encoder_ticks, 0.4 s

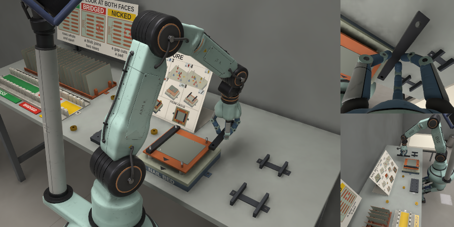R joints 15 11 111 8 48 67, 404 -94 103, 1 6 -100, 5 -100 -6, 20, tips 0 -22 147, 11 11 144, -12 11 144. Torso joints 179. Base. Camera -472 -532 853, 65 51 -56, 60 -80 -4
2218,2173,3311,2144,2594,2809,20,0,-22,147,11,11,144,-12,11,144,179,0,0,2048

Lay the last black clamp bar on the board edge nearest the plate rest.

2234,2021,3483,2165,2590,2798,5,0,-8,141,7,1,140,-7,2,140,179,0,0,2048
